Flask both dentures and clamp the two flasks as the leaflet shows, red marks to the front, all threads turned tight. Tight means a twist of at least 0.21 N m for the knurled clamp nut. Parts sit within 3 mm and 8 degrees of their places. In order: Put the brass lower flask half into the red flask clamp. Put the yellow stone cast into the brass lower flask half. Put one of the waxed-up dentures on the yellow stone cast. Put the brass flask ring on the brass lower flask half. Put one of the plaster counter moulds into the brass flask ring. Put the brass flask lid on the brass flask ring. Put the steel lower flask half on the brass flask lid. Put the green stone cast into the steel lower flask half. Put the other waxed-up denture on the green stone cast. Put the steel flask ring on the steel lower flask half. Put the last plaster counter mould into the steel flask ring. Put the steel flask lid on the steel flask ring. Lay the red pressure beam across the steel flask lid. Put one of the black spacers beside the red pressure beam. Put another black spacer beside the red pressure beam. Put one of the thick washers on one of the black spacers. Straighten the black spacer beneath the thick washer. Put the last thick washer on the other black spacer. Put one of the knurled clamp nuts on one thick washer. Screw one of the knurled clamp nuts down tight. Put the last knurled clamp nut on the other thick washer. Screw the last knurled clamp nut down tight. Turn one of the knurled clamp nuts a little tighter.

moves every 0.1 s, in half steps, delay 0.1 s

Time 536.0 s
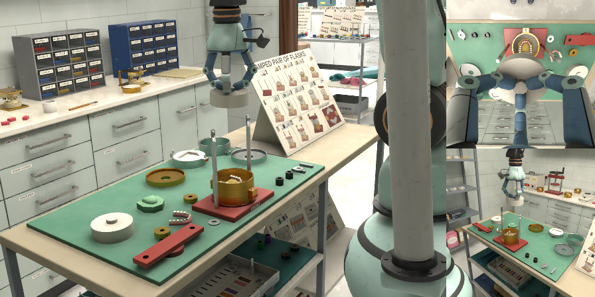C519 R505564510500600501409500458018t500483631i515509631m486508631e568466464

R500616489
R501612496
R501604498
R500582500
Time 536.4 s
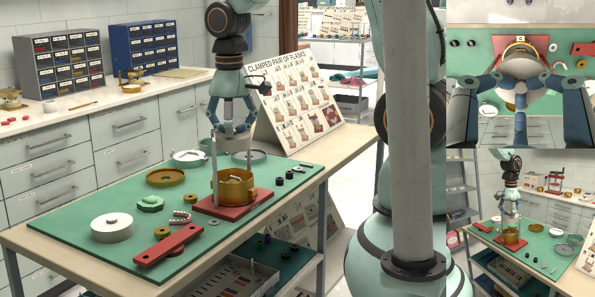C519 R505589507500600499409500458018t500483631i515509631m486508631e558470471

R500556500
R500528500
hold
hold
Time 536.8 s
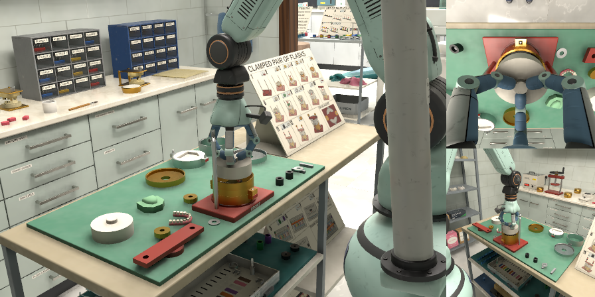C519 R505599507500600499409500458018t500483631i515509631m486508631e553472474

R500500500
R500502500499500496500
R500506500498500493500
R500508500
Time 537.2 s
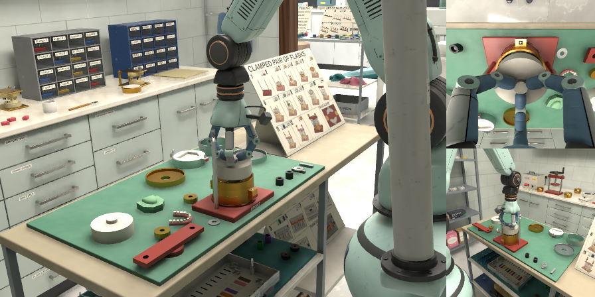C519 R505599507502600499409501458018t500483631i515509631m486508631e552473475

R500508500
R500510500
R501510498
R500510500
